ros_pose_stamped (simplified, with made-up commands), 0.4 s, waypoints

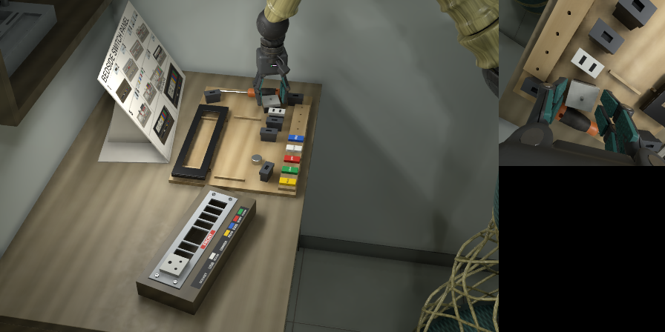R 443 -726 839, 0 1 -100, 98 -22 0, 60. Base. Camera 1052 649 1868, -28 -70 -65, -93 36 0
pose: {position: {x: 0.4432, y: -0.7264, z: 0.8394}, orientation: {x: -0.781, y: -0.625, z: -0.002, w: 0.003}}
gripper: {position: 0.0603}
base: {forward: 0.0000, left: 0.0000, turn_left: 0.000}

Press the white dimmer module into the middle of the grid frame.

pose: {position: {x: 0.4422, y: -0.7264, z: 0.8367}, orientation: {x: -0.781, y: -0.625, z: -0.002, w: 0.003}}
